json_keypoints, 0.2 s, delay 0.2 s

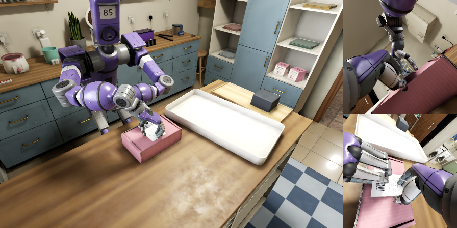R 664 -116 86, 1 -8 -100, 50 86 -7, 39, tips 15 20 125, 21 73 125, 4 74 125, -12 75 121. L 598 -94 97, 85 5 -53, -53 12 -84, 24, tips 16 -26 124, 21 -64 126, 3 -65 125, -13 -64 121. Base. Camera 1208 -502 685, -59 55 -60, 67 75 3
{"right": {"points": [662.0, -106.1, 206.0, 648.9, -141.8, 88.4, 678.3, -90.7, 84.5], "thumb": [15.1, 19.5, 124.6], "index": [21.0, 72.9, 125.0], "middle": [4.1, 74.4, 125.4], "ring": [-12.4, 75.0, 121.3]}, "left": {"points": [495.9, -100.3, 160.1, 586.0, -91.2, 78.3, 609.2, -96.7, 115.1], "thumb": [16.1, -25.5, 123.6], "index": [20.9, -64.1, 125.7], "middle": [3.5, -64.6, 125.4], "ring": [-12.6, -64.1, 121.5]}, "base": [0.0, 0.0, 0.000]}

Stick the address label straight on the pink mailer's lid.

{"right": {"points": [662.7, -105.3, 197.6, 647.3, -144.7, 80.9, 678.8, -90.1, 75.5], "thumb": [15.1, 19.0, 124.9], "index": [21.9, 80.9, 126.0], "middle": [4.1, 73.8, 125.0], "ring": [-12.4, 74.9, 121.2]}, "left": {"points": [494.9, -100.4, 164.3, 584.8, -91.4, 82.3, 608.3, -96.9, 119.4], "thumb": [14.0, -26.1, 124.6], "index": [20.9, -64.8, 125.7], "middle": [3.5, -64.8, 125.4], "ring": [-12.7, -64.2, 121.6]}, "base": [-0.1, 0.0, 0.000]}
